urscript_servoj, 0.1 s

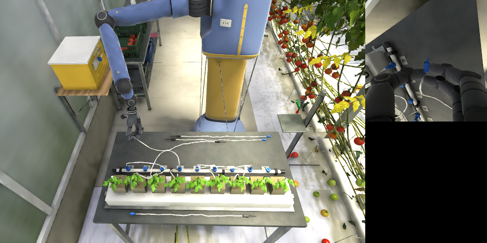R joints 85 73 -115 104 -40 -18 -50, 716 -562 883, 37 2 -93, -89 27 -36, 3, tips 0 -15 158, 15 15 161, -15 5 160. Torso joints 857. Base. Camera 1507 -84 2056, -63 -13 -77, -15 99 -4
servoj([1.4781, 1.2765, -2.0054, 1.8163, -0.7066, -0.3150, -0.8778])
rq_move(251)
set_thumb([0.000, -0.015, 0.158])
set_index([0.015, 0.015, 0.161])
set_middle([-0.015, 0.005, 0.160])
set_torso([0.857])
set_base([0.000, 0.000, 0.0000])

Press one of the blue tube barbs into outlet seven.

servoj([1.4437, 1.2956, -1.9987, 1.8796, -0.5737, -0.4060, -0.7880])
rq_move(255)
set_thumb([0.000, -0.010, 0.156])
set_index([0.015, 0.009, 0.158])
set_middle([-0.015, 0.001, 0.158])
set_base([0.000, 0.000, -0.0001])
